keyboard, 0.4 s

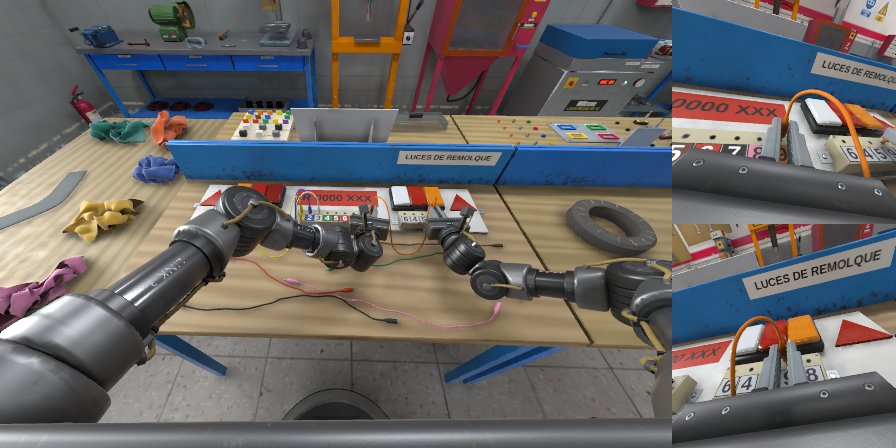R 314 551 542, -3 21 98, 100 0 3, 10. L 115 551 546, 21 21 96, 98 0 -22, 10. Base. Head 0 49. Camera 620, 0 75 66, 100 0 0

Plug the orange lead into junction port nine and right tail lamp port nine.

R> d1 f17 k1 x10 L> f17 k1 x10
